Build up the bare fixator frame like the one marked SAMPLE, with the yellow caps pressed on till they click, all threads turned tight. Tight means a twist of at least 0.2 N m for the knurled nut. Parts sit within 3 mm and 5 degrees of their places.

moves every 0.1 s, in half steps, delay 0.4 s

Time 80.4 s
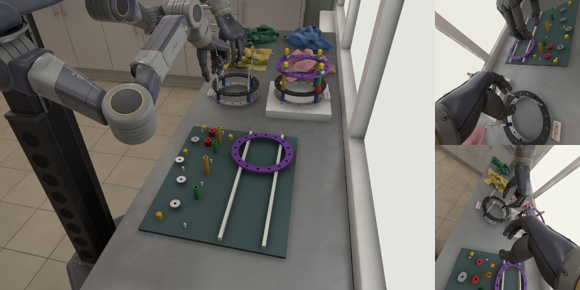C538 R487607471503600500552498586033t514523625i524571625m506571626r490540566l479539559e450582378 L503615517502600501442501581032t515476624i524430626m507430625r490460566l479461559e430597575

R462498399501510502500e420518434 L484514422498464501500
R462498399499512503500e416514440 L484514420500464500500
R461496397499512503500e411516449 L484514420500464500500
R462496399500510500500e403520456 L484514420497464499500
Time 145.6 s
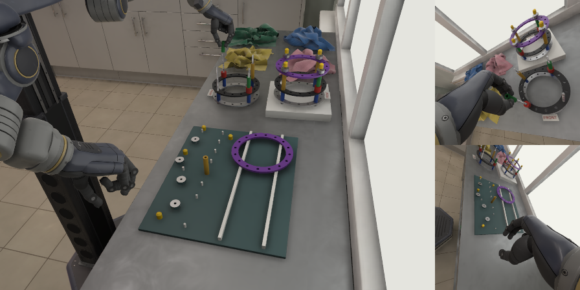C538 R444604352500600500575500566033t514523625i524571625m506571626r490540566l479539559e366598345 L497612546500600498401500485005t515463624i524444625m506444625r490457556l478458551e405570586

L498508501
L497508499
L497506499e500498500
L498506501e500498500
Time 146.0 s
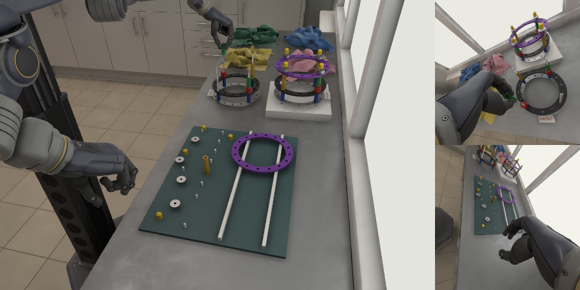C538 R444604352500600500575500566033t514523625i524571625m506571626r490540566l479539559e366598345 L497614545501600493401500485005t515463624i524444625m506444625r490457556l478458551e403573585

L498506501
L498504501498500501500
hold
hold
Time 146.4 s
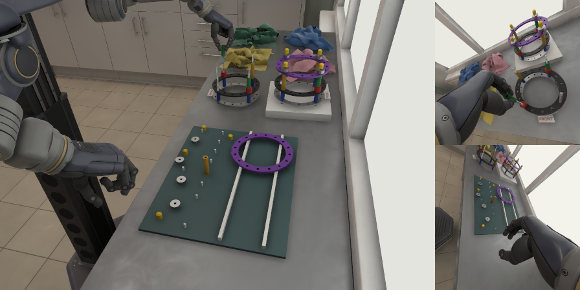C538 R444604352500600500575500566033t514523625i524571625m506571626r490540566l479539559e366598345 L497616545501600493401500485005t515463624i523444625m506444625r490457556l478458551e403574585

hold
hold
hold
L497500499
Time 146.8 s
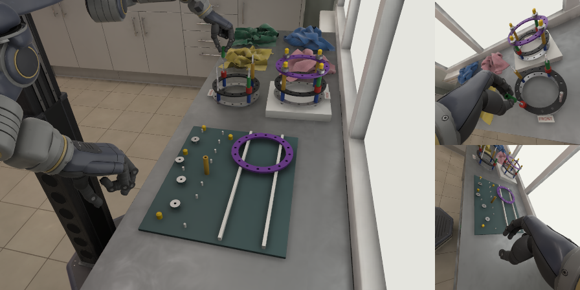C538 R444604352500600500575500566033t514523625i524571625m506571626r490540566l479539559e367598345 L497617545500600492401499485005t515464624i523444625m506444624r490457556l478458551e403574585

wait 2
L497502499
L497520499
L498538501
L500550500
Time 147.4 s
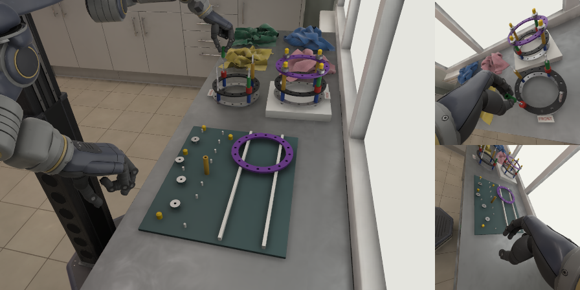C538 R444604352500600500575500566033t514523625i524571625m506571626r490540566l479539559e367598345 L497617545500600492401499485005t515464624i523444625m506444624r490457556l478458551e403574585

L501554502e498524494
L501546502e497514497
L500532500t500490497i499505499e499506498
L498516501
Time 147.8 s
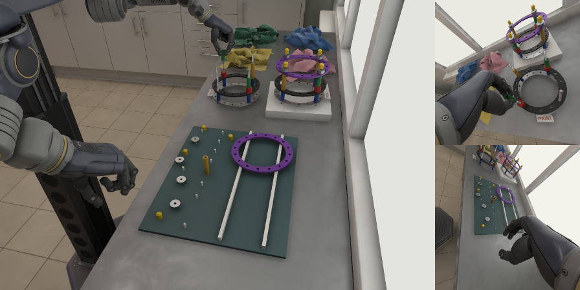C538 R444604352500600500575500566033t514523625i524571625m506571626r490540566l479539559e367598345 L497621545500600492401499485005t515464624i523444624m506444624r490457556l478458551e402577585

hold
hold
Lt500492498i499504499m500503499
Lt500497500i500501500m500501500
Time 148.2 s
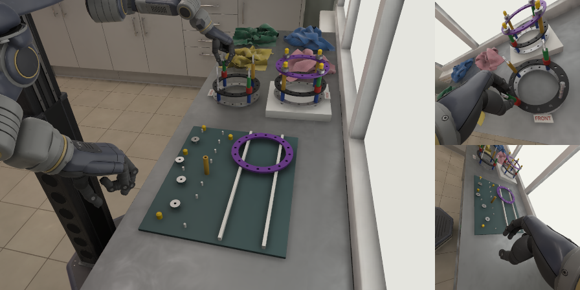C538 R444604352500600500575500566033t514523625i524571625m506571626r490540566l479539559e367598345 L498631545500600492401499485005t515464624i523444625m506444624r490457556l478458551e402581584

Lt500501500i500499500m500499500
Lt500502500i500498500m500498500
Lt500503500i500497500m500497500
Lt500504500i500496500m500496500
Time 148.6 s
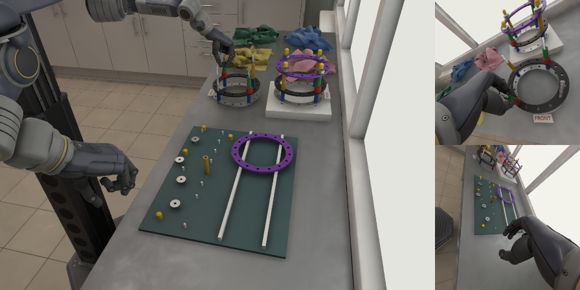C538 R444604352500600500575500566033t514523625i524571625m506571626r490540566l479539559e367598345 L498632545500600492401499485005t515464624i523444625m506444624r490457556l478458551e402581584

Lt500508500i500491500m500491500r500502504l501502502
Li500492500l501502505
Lr500502507l500501504
Lm500497501r500500504l500501503
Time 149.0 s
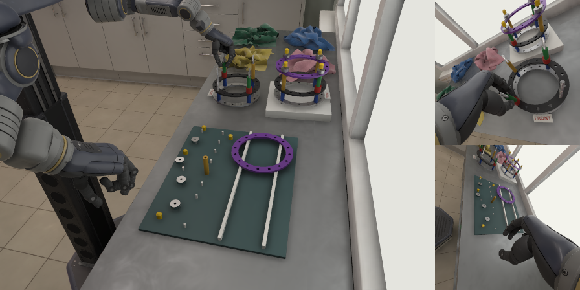C538 R444604352500600500575500566033t514523625i524571625m506571626r490540566l479539559e366598345 L497632545500600492401499485010t514466624i523442625m506442625r490457556l478458551e402581584

Lt501500500i500499500r500500502l500500502
Lr500500502
L498498501r500500502l500500502
L498496501r500500502
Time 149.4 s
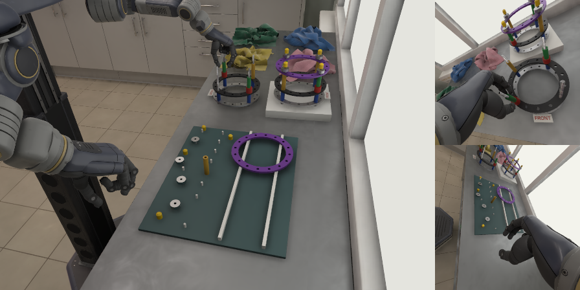C538 R444604352500600500575500566033t514523625i524571625m506571626r490540566l479539559e366598345 L497632545500600492401499485026t514474624i523433625m506433625r490459560l478460555e402581584

L498492501r500500502l500500502
L497478499
L497462499502502499500r500501501l501500501
L498438501e508460508
L498422496e510452509
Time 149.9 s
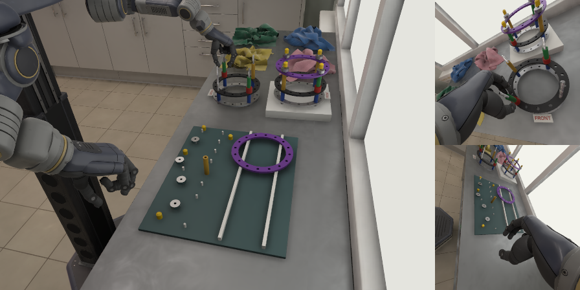C538 R444604352500600500575500566033t514523625i524571625m506571626r490540566l479539559e366598345 L498631545500600492401499485027t515474624i523432625m506432626r490459564l478461558e402581584

L496424469500502500500e523454508
L492440440500504500500e539460505
L489472418502506499500e554474503
L487502403e575490497
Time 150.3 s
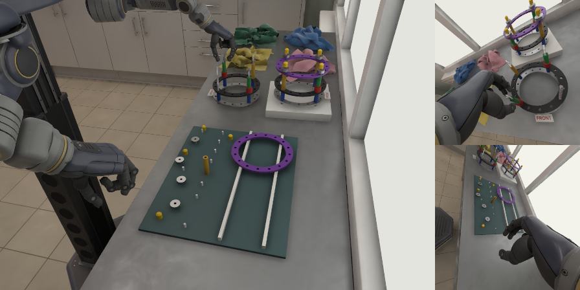C538 R444604352500600500575500566033t514523625i524571625m506571626r490540566l479539559e366598345 L497623545500600493401499486027t515474624i523432625m506432626r490460566l479461559e402576585

L487514397501504502500e589498495
L489516396500506500500e603498482
L487516397502506499500e613500474
L487514397502504499500e624502458
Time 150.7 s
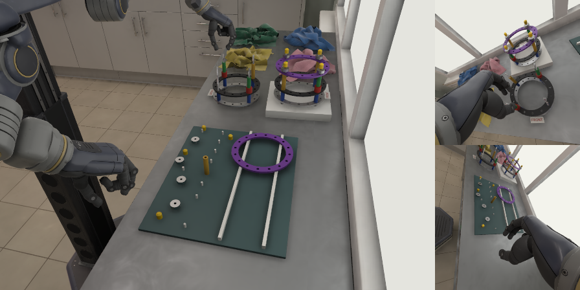C538 R444604352500600500575500566033t514523625i524571625m506571626r490540566l479539559e366598345 L496611534501600494401500489027t515474624i523432625m506432626r490460566l479461559e410567586

L487514397500504500500e626504442
L486516395500506500500e621506431
L486516395500506500500e617508413
L487516397502504499500e611508403
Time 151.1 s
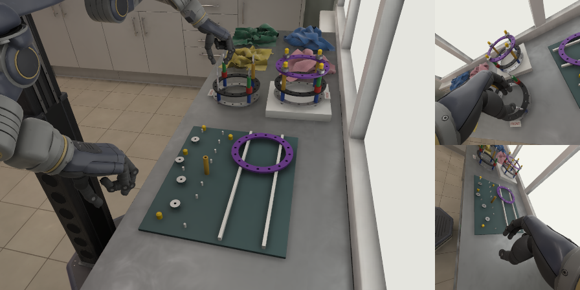C538 R444604352500600500575500566033t514523625i524571625m506571626r490540566l479539559e367598344 L494614511500600495400500492027t515474624i523432625m506432626r490460566l479461559e432567583

L487516397502504499500e599508395
L487514397501506502500e581512388
L487514397500506500500e566512383
L487514397502506499500e554510382
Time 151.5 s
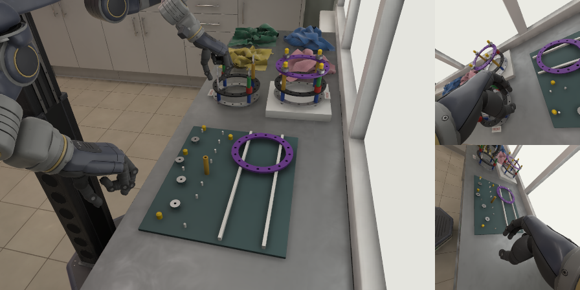C538 R444604352500600499575500566033t514523625i524571625m506571626r490540566l479539559e366598345 L491618488500600496400500496027t515474624i523432625m506432626r490460566l479461559e459568568

L485514398e542512384
L485514398500504500500e529510388
L487514397500506500500e518506388
L488514399502506499500e509508392
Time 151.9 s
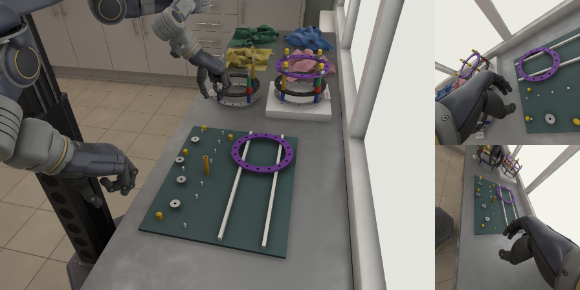C538 R444604352500600500575500566033t514523625i524571625m506571626r490540566l479539559e366598345 L489621465500600497400500499027t515474624i523432625m506432626r490460566l479461559e478570543

L487514403500506500500e499510400
L489514411e492506410
L490522430499504498500
L492530449499504498500
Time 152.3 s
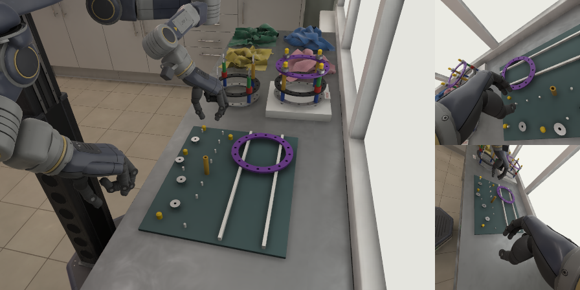C538 R444604352500600500575500566033t514523625i524571625m506571626r490540566l479539559e366598345 L486625442500600499400500503027t515474624i523432625m506432626r490460566l479461559e484572517

L495530474500504500500
L497526493
L499516503
hold
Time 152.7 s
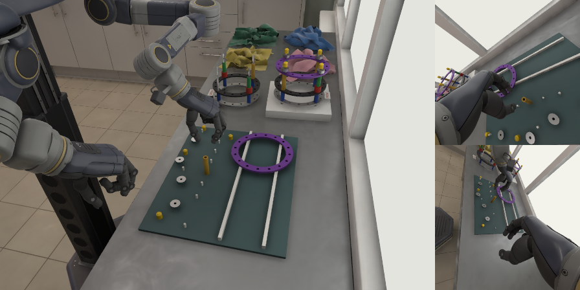C538 R444604352500600500575500566033t514523625i524571625m506571626r490540566l479539559e366598345 L484629422500600500400500506027t515474624i523432625m506432626r490460566l479461559e483574498

hold
hold
hold
hold
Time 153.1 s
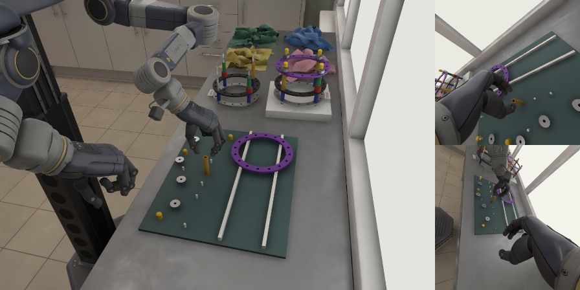C538 R444604352500600500575500566033t514523625i524571625m506571626r490540566l479539559e366598345 L483635418500600500400500508027t515474624i523432625m506432626r490460566l479461559e482577494

L500498504
hold
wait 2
L495514504
L494532507
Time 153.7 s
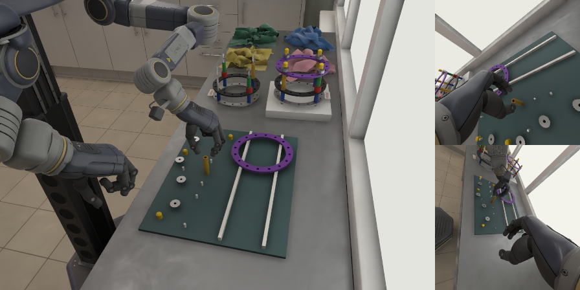C538 R444604352500600500575500566033t514523625i524571625m506571626r490540566l479539559e366598345 L483635418500600500400500508027t515474624i523432625m506432626r490460566l479461559e482577495

L496542506e496518502
L498542505e497512497
L497536503
L499524503499500498500
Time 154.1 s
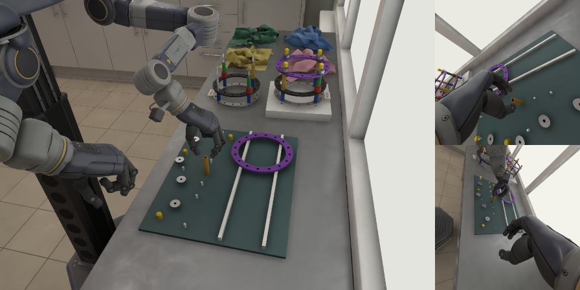C538 R444604352500600500575500566033t514523625i524571625m506571626r490540566l479539559e366598345 L483637418500600500400500508027t515474624i523432625m506432626r490460566l479461559e482578495

L499512503
hold
hold
hold
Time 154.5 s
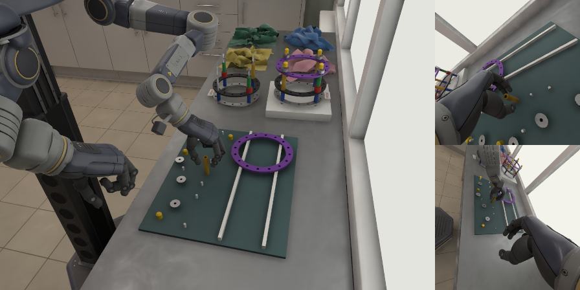C538 R444604352500600500575500566033t514523625i524571625m506571626r490540566l479539559e366598345 L483646419500600500400500508027t515474624i523432625m506432626r490460566l479461559e481581495

Lt500495500i500505500m500506500
hold
Lt500495500i500505500m500506500
Lt500496500i500505500m500506500
Lt500496500i500505500m500506500
Lt500496500i500505500m500506500
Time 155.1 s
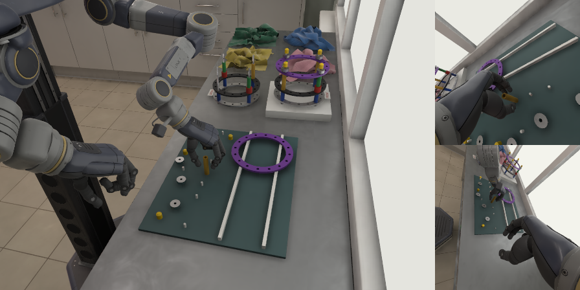C538 R444604352500600500575500566033t514523625i524571625m506571626r490540566l479539559e366598345 L483647419500600500400500508025t515473624i523433625m506433626r490460566l479461559e481582495

Lt500496500i500506500m500506500
Lt500499500i500506500m500506499
Lt500498499i500501499m500502499
Lt500492498i499502499m500502498r500500499l500500499
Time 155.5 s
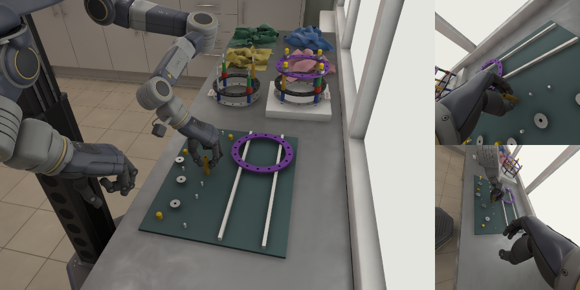C538 R444604352500600500575500566033t514523625i524571625m506571626r490540566l479539559e366598345 L483647419500600500400500508011t515467624i523440626m506441626r490460566l479461559e481582495

Lt501487496i499503498m500503498r500500497l500500497
Lt501487496i499505498m500505497
L499486503t501488496i499507497m500506497r500500497
L499466503m500507497r500500497l501499498
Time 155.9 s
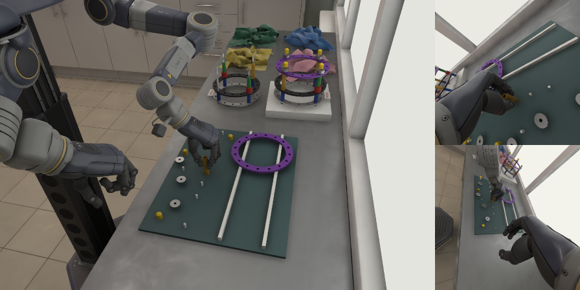C538 R444604352500600500575500566033t514523625i524571625m506571626r490540566l479539559e366598345 L483647419500600500400500508007t515467625i524445626m506446626r490460566l479461559e481582495

L499442507l501499498
L497422514500498500500i498506498r500500497l501499498e509460507
L502420536500496500500m499506497r500500497l500500498
L505438569
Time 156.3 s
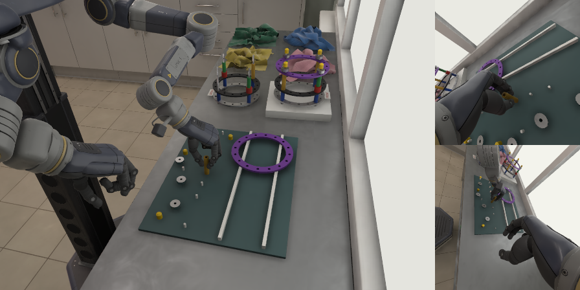C538 R444604352500600500575500566033t514523625i524571625m506571626r490540566l479539559e366598345 L483646419500600500400500508004t515464624i524444625m506445625r490460563l479461556e481582495

L507456595500496500500r500499498l500500498e511482589
L507468603e505482594
L508472605500496500500e497482601
L508474605501496502500r499499499l500499499e487484603
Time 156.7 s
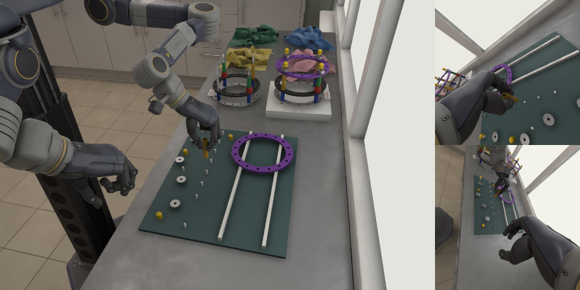C538 R444604352500600500575500566033t514523625i524571625m506571626r490540566l479539559e366598345 L483631422501600500400501506004t515464624i524444625m506446626r490460559l479459554e483575498

L507474603501496502500e478486607
L507474603500496500500e467486607
L508472605500496500500r500499499e455486615
L508474605502496499500e445486610
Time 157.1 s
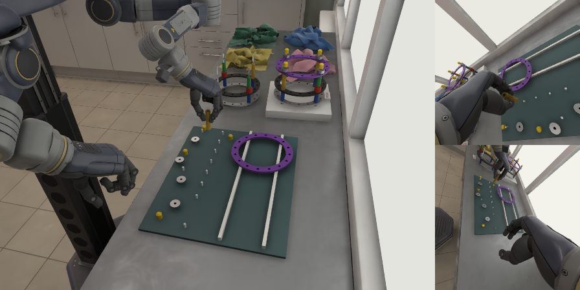C538 R444604352500600500575500566033t514523625i524571625m506571626r490540566l479539559e366598344 L485623444501600500400501504004t515464624i523444625m506446625r490459558l479460552e484571519

L508474605502496499500e430488612
L508474605500496500500e413490608
L508474605501496502500e402494598
L508474605501496502500e392496589
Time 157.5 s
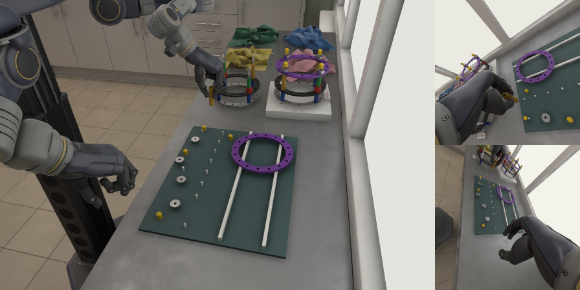C538 R444605352500600500575500566033t514523625i524571625m506571626r490540566l479539559e366598344 L487617467500600499400500501004t515464624i523444625m506446625r490458557l478459551e477568544

L508474601500496500500e387498576
L507474599500496500500
L507480588500496500500
L504494572500496500500
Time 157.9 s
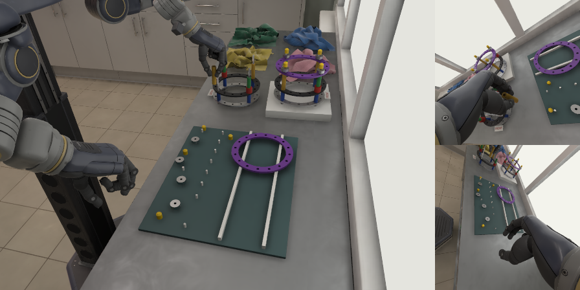C538 R444604352500600500575500566033t514523625i524571625m506571626r490540566l479539559e366598345 L490611490500600500400500498004t515464624i523444625m506446625r490458556l478459551e459566568

L503508549502496499500
L502522525
L499520509e488508503
L498510501e498500501
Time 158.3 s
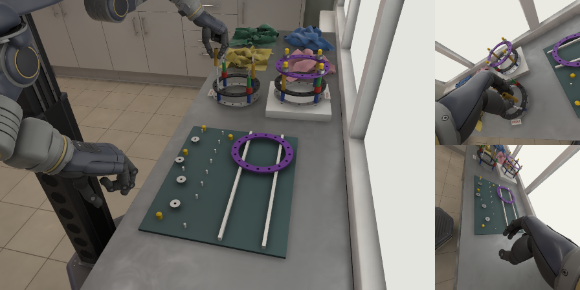C538 R444604352500600500575500566033t514523625i524571625m506571626r490540566l479539559e366598345 L491606511500600500400500495004t515464624i523444625m506446625r490458556l478459551e434567582

Le501498502
hold
L496498502
L496500502499500498500
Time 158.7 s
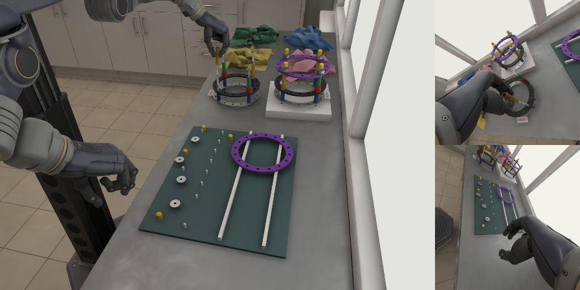C538 R444604352500600500575500566033t514523625i524571625m506571626r490540566l479539559e367598345 L492610518500600500400500494004t515464624i523444625m506446625r490458556l478459551e427570584

L494506502498500496500
L492508501498500496500
L494506500
L498506501
